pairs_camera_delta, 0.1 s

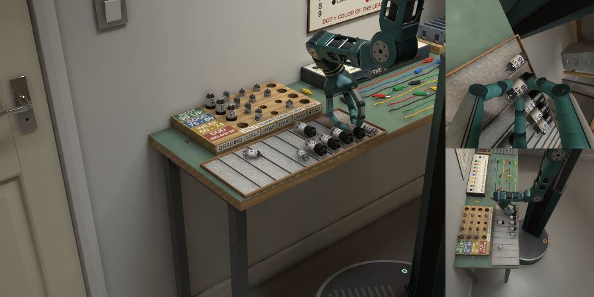R 367 -70 1755, 28 96 -7, -44 7 -89, 30, tips 0 -23 153, 21 12 153, -20 12 153. Base. Camera 859, -4 -87 -49

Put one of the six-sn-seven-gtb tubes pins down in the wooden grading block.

position x=+0 y=+1 z=+0 rotation rx=+0.1 ry=-0.1 rz=+0.1 grip=-17 thumb thumb_x=+0 thumb_y=+5 thumb_z=-3 index index_x=-7 index_y=-4 index_z=-4 middle middle_x=+7 middle_y=-4 middle_z=-4 | base forward=+0 left=+0 turn_left=+0.0
